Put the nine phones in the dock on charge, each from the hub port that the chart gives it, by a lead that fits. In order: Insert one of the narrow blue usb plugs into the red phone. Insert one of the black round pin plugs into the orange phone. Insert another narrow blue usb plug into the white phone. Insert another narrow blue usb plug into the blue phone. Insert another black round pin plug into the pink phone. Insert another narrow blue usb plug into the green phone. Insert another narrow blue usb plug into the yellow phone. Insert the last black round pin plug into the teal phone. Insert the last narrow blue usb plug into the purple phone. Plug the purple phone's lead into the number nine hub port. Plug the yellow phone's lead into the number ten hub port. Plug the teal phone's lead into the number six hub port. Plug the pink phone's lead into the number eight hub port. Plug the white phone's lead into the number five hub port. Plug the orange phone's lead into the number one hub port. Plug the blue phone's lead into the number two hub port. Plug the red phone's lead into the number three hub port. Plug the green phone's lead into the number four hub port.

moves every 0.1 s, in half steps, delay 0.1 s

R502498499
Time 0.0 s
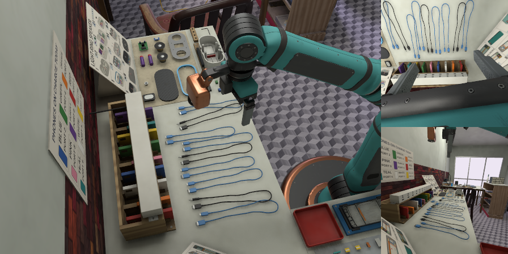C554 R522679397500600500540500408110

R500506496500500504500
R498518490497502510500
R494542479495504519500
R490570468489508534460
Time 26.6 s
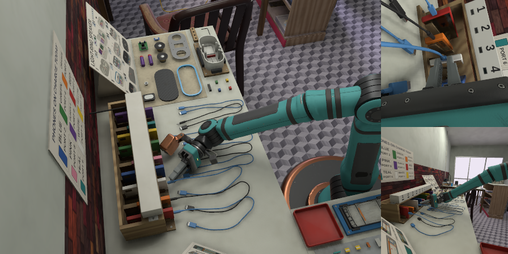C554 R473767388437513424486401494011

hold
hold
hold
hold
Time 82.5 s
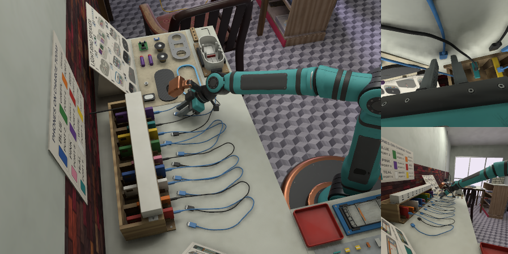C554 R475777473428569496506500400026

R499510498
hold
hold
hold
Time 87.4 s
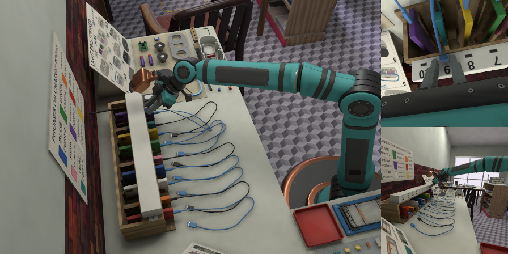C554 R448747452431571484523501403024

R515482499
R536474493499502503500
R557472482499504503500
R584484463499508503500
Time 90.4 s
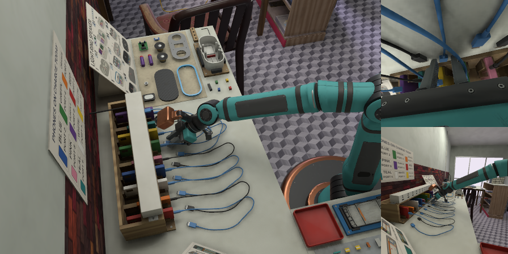C554 R467779436429569491513500401026

hold
R502498499500500500474
hold
hold
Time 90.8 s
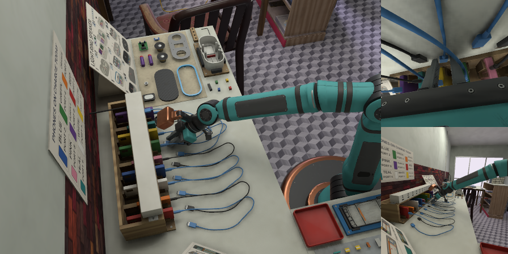C554 R467779436429570491513500401015

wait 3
R506492500
R513484501
R529462504
R545438506
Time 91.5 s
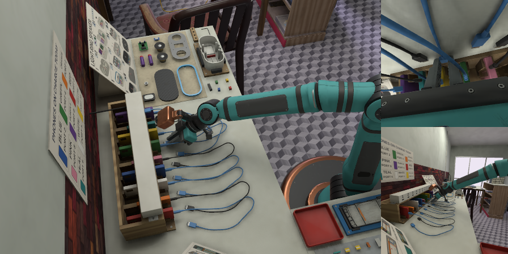C554 R467778436429570491513500401015

R550408509
R547386510
R530374512
R512370519500498500500
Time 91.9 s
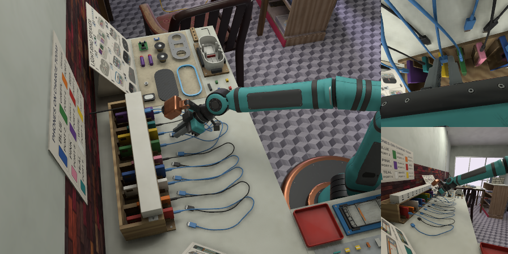C554 R475764437429570491513500401015

R489386538500496500500
R469410563500494500500
R449442590500490500500
R436466606500488500500
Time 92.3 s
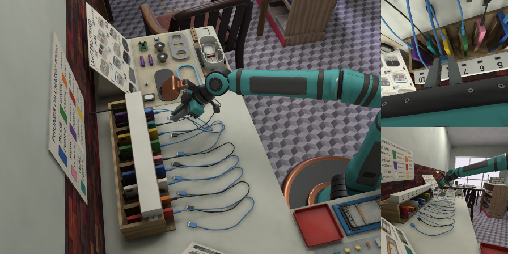C554 R472746444429570489515500401015

R425486606500488500500
R420502593499490503500
R421514567501494502500
R428520541
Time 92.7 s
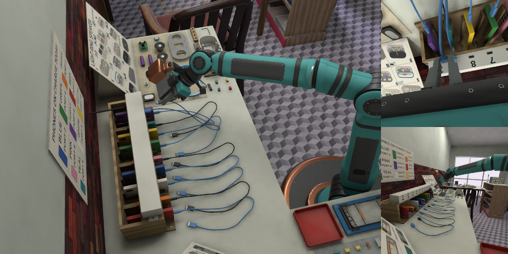C554 R460744461430570484522500402015

R445514519
R465506505
R485500499
hold
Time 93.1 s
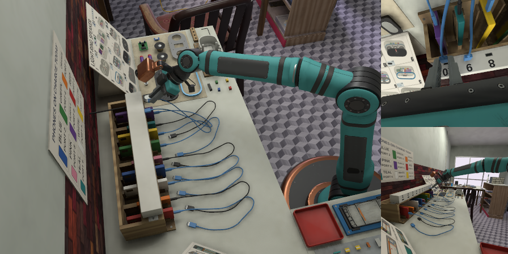C554 R451747465430570484523500403015

hold
hold
R499496498
R495496498
R490496495
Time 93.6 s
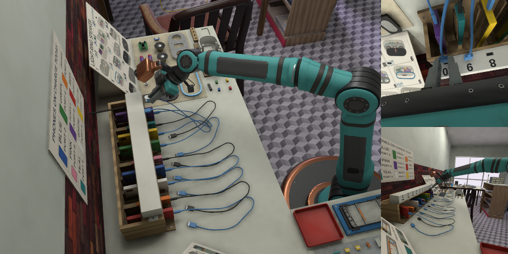C554 R450747465430570484522500403015

R487498494
R485498495
R485496495
R481496495
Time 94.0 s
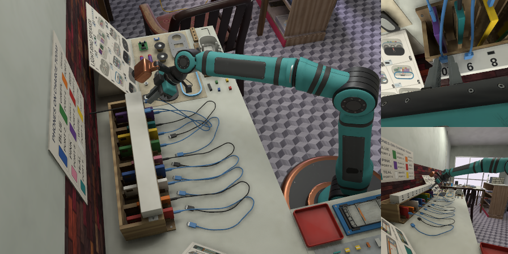C554 R448747464431570484523500403015

R479496495
R481496495
R483498496
R488496496500500504500
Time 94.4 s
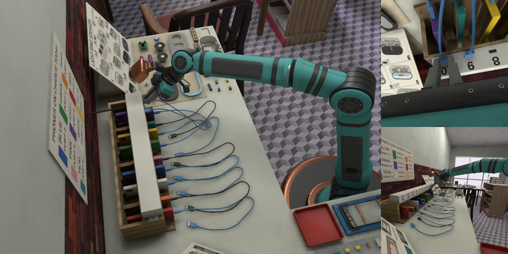C554 R446747464431571484523500403015

hold
hold
R488498496
hold
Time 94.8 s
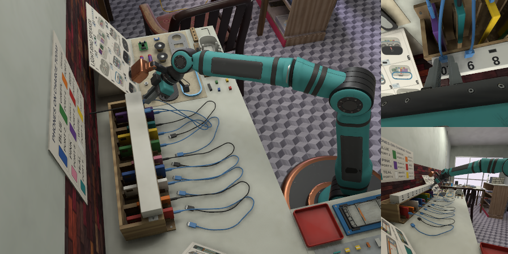C554 R446747464432571484523500403015

hold
hold
R495498498499500503500
R500498500500500500510
R502498499500500500509
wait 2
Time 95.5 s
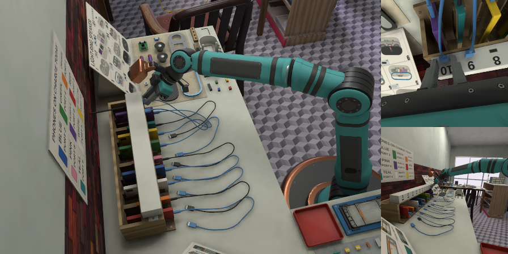C554 R445747463432572484523499403024

R506492500
R506490500
R512482498499500503500
R529472493500500504500
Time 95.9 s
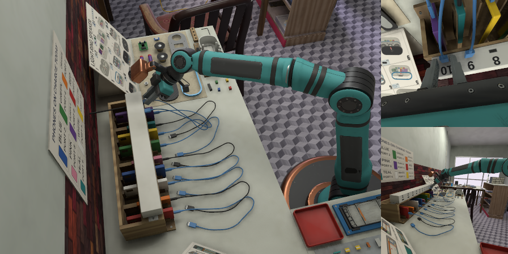C554 R446747464432571484523500403024

R547464484
R572466464500496504500
R591472441501492502500
R604486419501488502500
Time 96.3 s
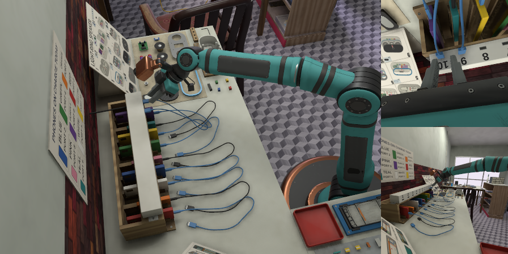C554 R452742461430570483523500403024

R607498405500484500476
R598522409500484500500
R582546424499486498500
R556576446
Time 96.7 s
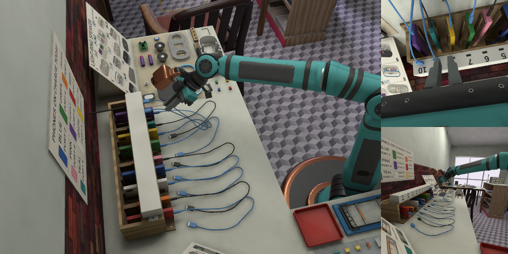C554 R469742448431569478531500405002

R535600467499494498500
R514616482
R503622492
R496610495
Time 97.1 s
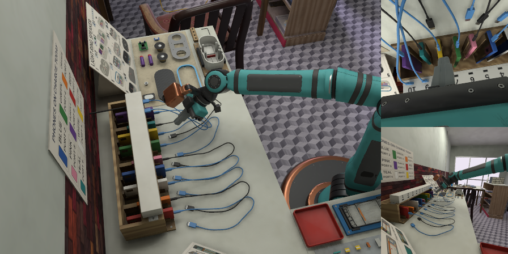C554 R476754441432569475534500406000

R493590498
R493562503
R491542510
R489520517
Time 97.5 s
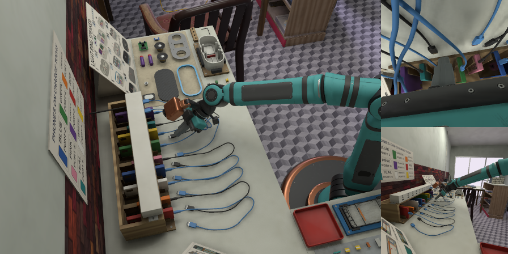C554 R474773440433570475535500406000

R487508522500500500523
R488500520
R493498516
R497498508
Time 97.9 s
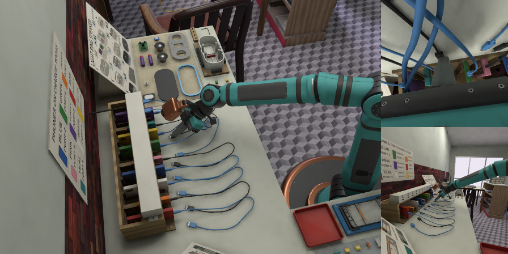C554 R473776443433570475535500406000

hold
hold
hold
hold
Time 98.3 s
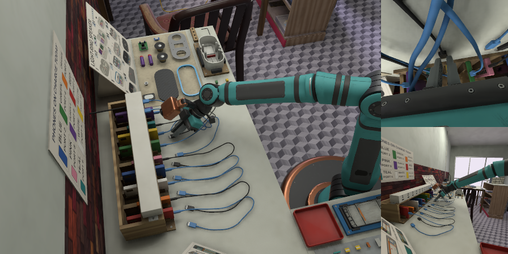C554 R471777445433570475535500406021

hold
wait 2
R502500499501504502500
R502504499501508502500
R502508499501510502500
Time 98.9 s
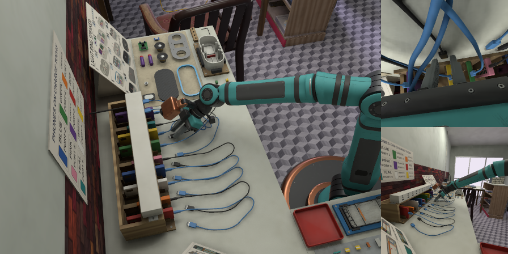C554 R471777445432569475534500406023

R502510499
R502508499
hold
hold
